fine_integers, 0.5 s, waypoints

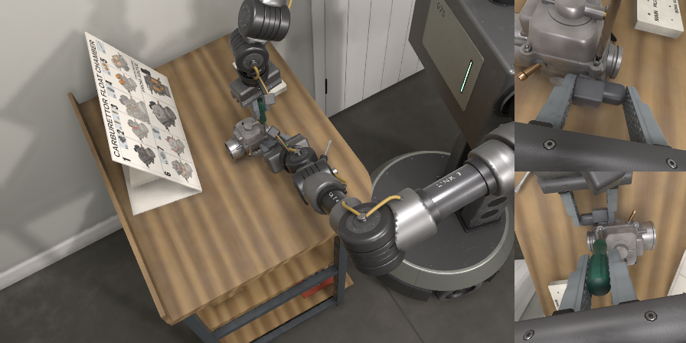R 537 -101 975, 0 0 -100, 93 36 0, 18. L 523 -86 834, 20 -79 -58, -97 -24 0, 50. Base. Camera 623 654 1989, -3 -50 -86, -96 26 -12
53731,-10094,97529,-17738,-25909,-51,1776,52328,-8610,83363,18718,-14635,9674,5027,0,0,0

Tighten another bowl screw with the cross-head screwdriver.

53538,-10041,97329,-27575,-15005,-82,817,52415,-8605,83403,18552,-14668,9708,4093,0,3,-8
